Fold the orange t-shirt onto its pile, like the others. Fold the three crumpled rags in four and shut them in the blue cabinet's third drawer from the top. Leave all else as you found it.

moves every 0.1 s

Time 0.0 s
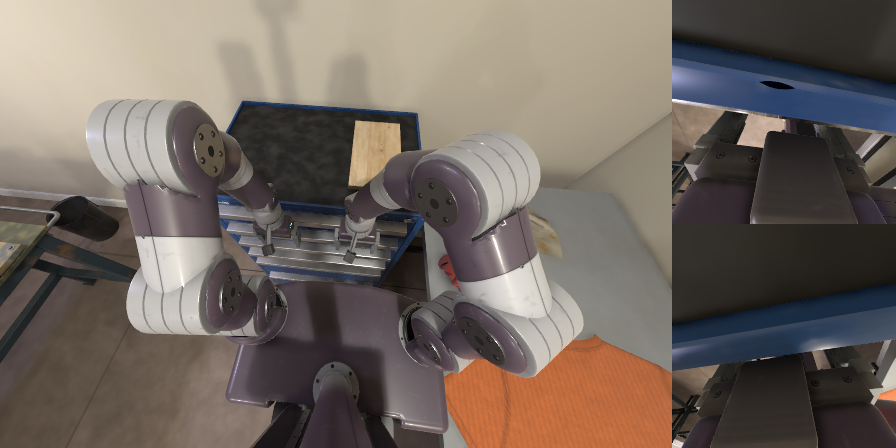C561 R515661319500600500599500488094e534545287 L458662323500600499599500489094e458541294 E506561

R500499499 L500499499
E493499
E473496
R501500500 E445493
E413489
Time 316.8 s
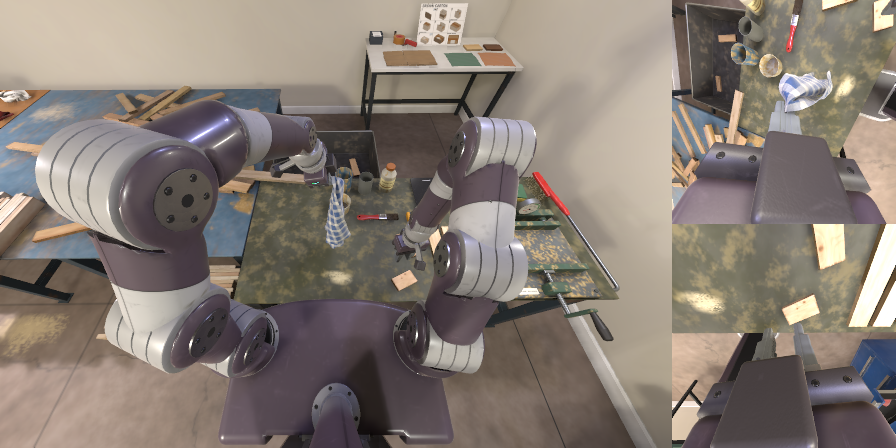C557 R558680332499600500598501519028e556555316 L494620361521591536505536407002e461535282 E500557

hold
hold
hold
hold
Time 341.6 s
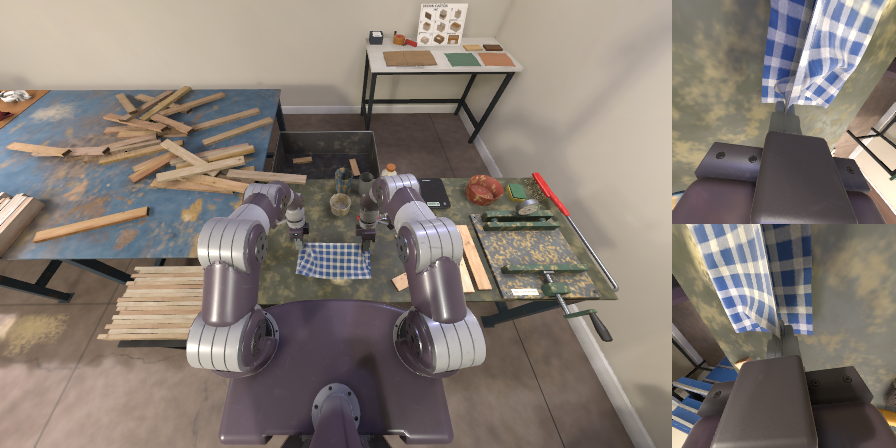C557 R532714356500595469499531595004e537603336 L462716356500595468501468405002e459606331 E500557

R500511506497500500500e500510509 L500510506498500500500e500516510
R501506502 L500504502499500500500
hold
R500499499 L500499499
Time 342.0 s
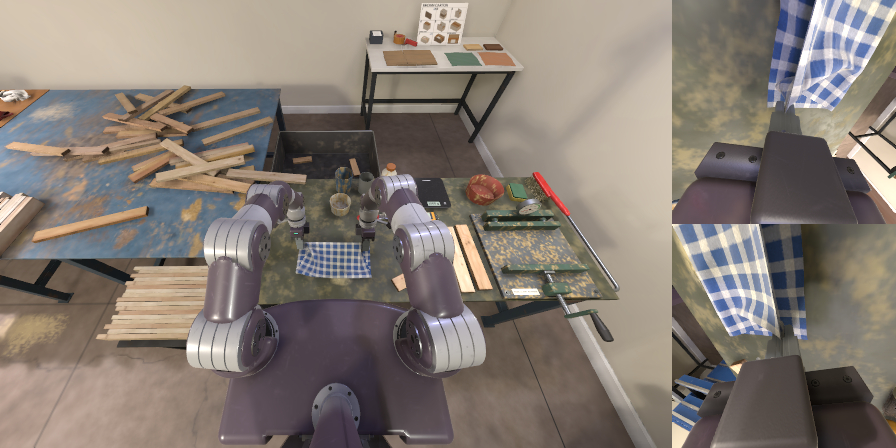C557 R532717358500594466499534594004e537606339 L462718357500594466501466406002e459609334 E500557

hold
hold
L500499499
R500500499 L500500498
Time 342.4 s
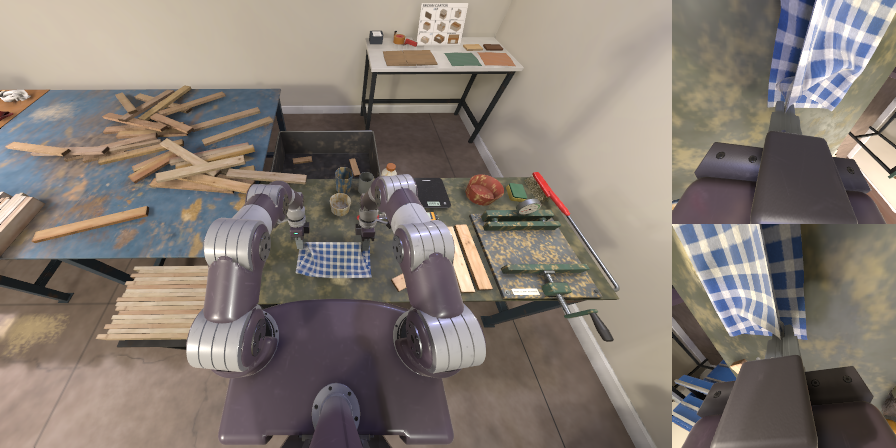C557 R532717358500594466499534594004e537606339 L462718357500594466501466406002e459609334 E500557

R500502498501500500500 L500502498501500500500
R500505497503500500500 L499506498502500500500
R499508497504500500500 L498508497504500500500
R499508497504500500500 L497508497504500500500
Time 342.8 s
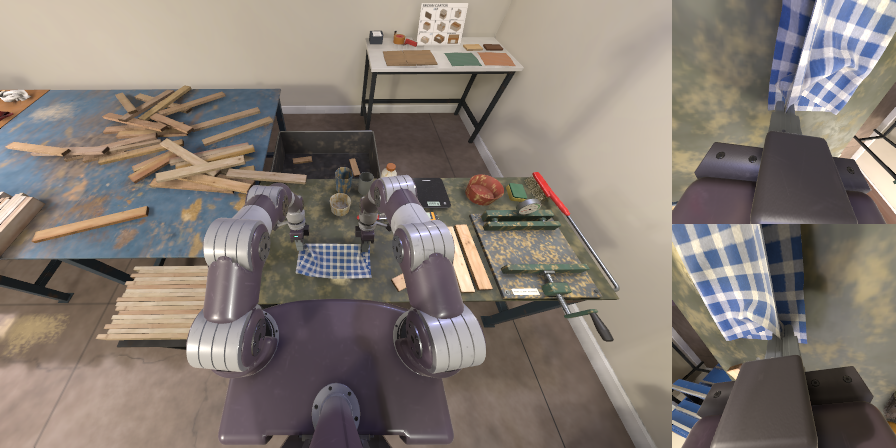C557 R531720358500595470499530595004e536606339 L462721357500595470501470405002e459610333 E500557

R499507497503500500500 L498506497503500500500
R500504498503500500500e499503499 L499504498502500500500e500499504
hold
R500500499 L500500499
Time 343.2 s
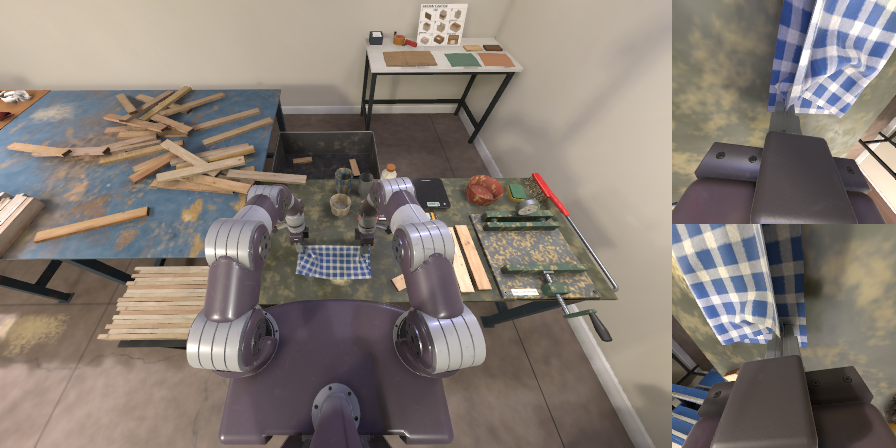C557 R531722358500596473499527596004e536608338 L461724357500596472501472404002e459610334 E500557

hold
hold
R500500499500499500500 L500499499500502500500
R500500499500497500500 L500499499501505500500
R501500499500495500500 L499499500501509500500
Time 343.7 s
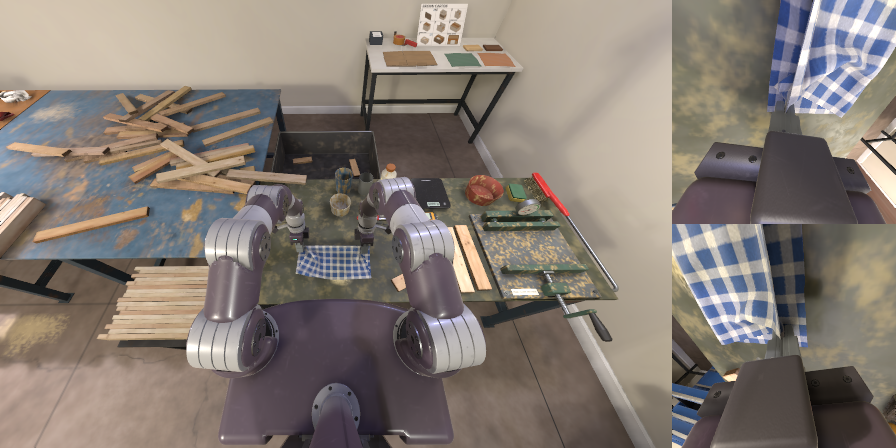C557 R531722358501596473497527596004e536608338 L461724356499596473498473404002e459610334 E500557

R501500499501494501500 L499499500501512500500
R500500499501493501500 L499499500501513500500
R500500499501492500500 L500499500501513500500
R501500499501492500500 L500499500501514500500
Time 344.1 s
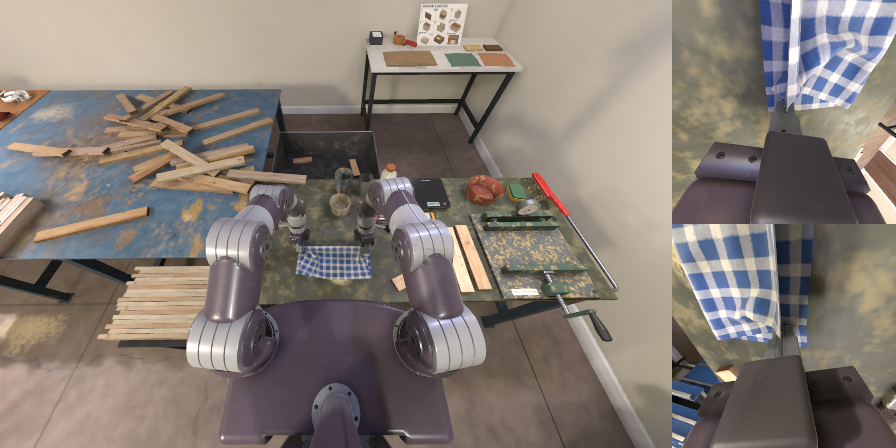C557 R531722358503597474487526596004e535607338 L461724357495597475481474405002e460609334 E500557

R501500500502492500500 L499499500501514500500
R500500500502492501500 L499499500502514499500
R500500500501492501500 L500499501502514499500
R501499499501492500500 L500499500501514500500
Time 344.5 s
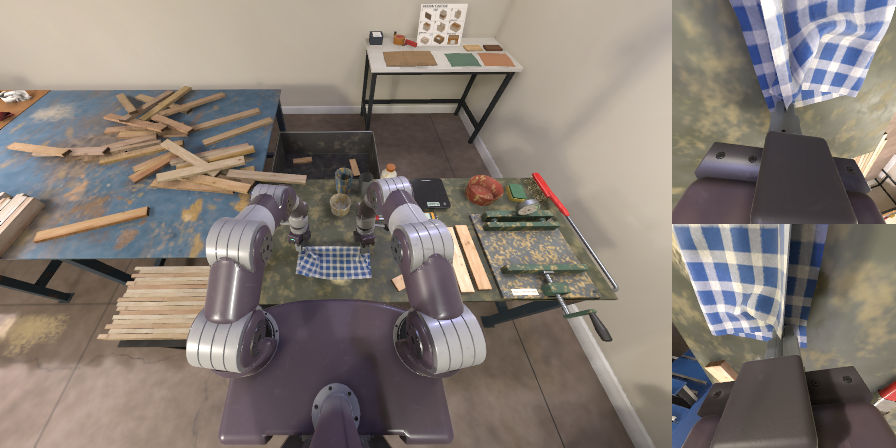C557 R531722358505597477476524594004e534606338 L461724357491597478461476411002e462608333 E500557

R501499499501492500500 L499499500501514500500
R500500500501492501500 L499499500501514500500
R500500500502493501500 L499499500501513500500
R500499499502493500500 L500499500502513500500
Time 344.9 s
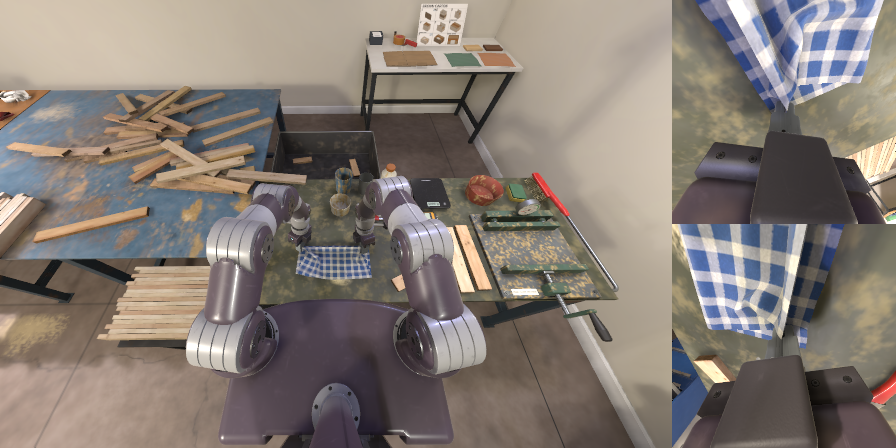C557 R531722358507598479466522591004e533606337 L461724358487597481444477420002e463608333 E500557

R501499499501493500500 L500499501502512499500
R501499500501494500500 L500499500501510499500
R500499500501496500500 L499499500500508500500
hold
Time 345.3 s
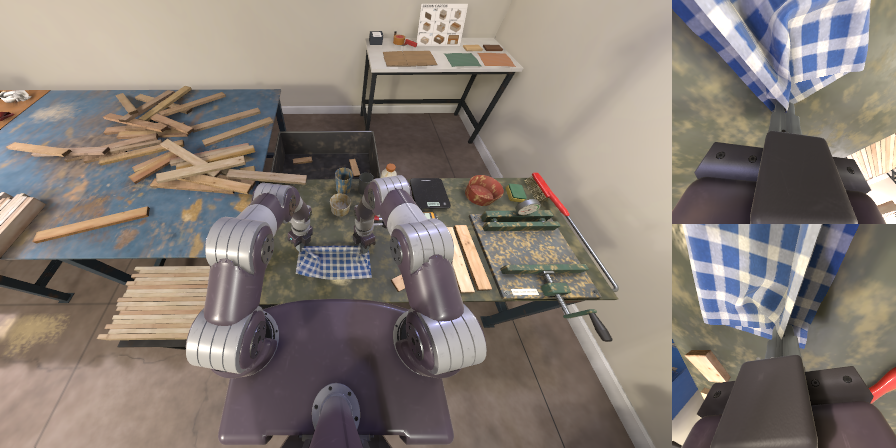C557 R531722358509598481458521588004e532605337 L461724358486598485432479429002e464607332 E500557

hold
hold
R501500500500500501500 L500499500500500499500
R501500501499500501500 L500499501499500498500
